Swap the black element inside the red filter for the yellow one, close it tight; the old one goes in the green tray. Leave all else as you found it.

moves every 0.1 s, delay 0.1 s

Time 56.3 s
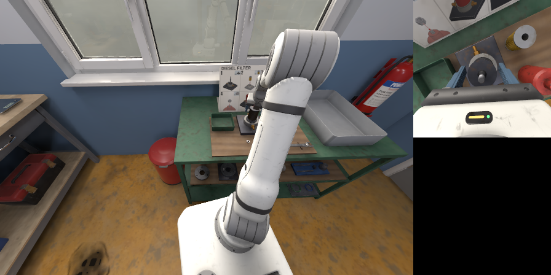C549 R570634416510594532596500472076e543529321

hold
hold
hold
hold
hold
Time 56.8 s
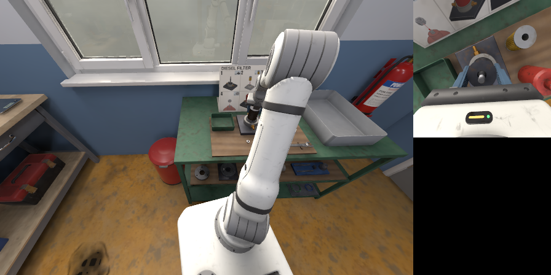C549 R570634416510594532596500472056e543529321

R500500499500500500495
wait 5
R500493500
R500485500
R500472500
R500464500
R500456500
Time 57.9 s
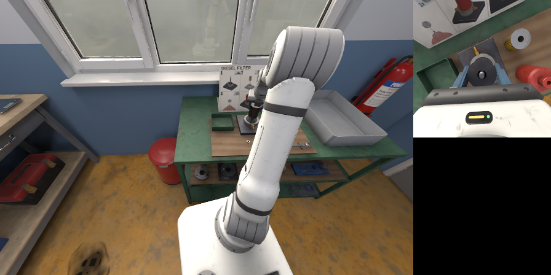C549 R570625416510594532596500472056e542527317

R500453499
R499451499
R495455500500499500500
R478472502500496500500
R459492505500492500500
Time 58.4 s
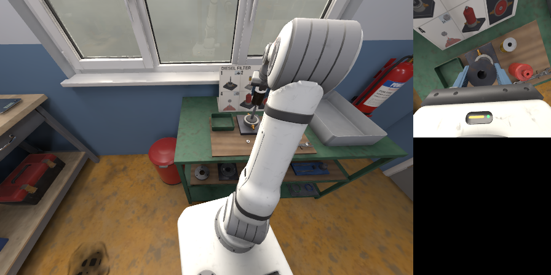C549 R567604416509594532597500474056e539524310

R448512506500490500500
R447523506500489500500
R449531505500489501500
R451534504500490501500
R455537504500491500500
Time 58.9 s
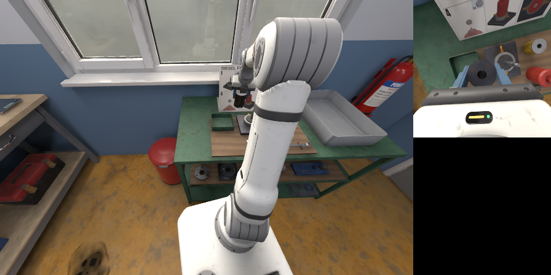C549 R541615418503594533600500492056e533524313

R460539504500492500500
R468538503500493500500
R477535502500495501500
R487527501
R494521500
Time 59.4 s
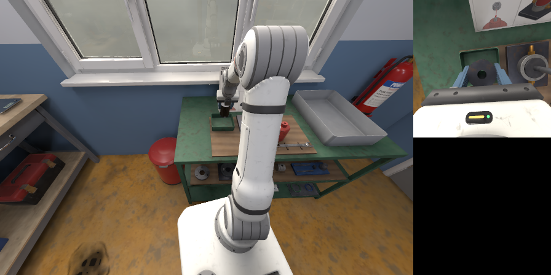C549 R527633420499594533600500502056e529528321

R498511500500499500500
hold
R500499500500500500500
R500499500
hold
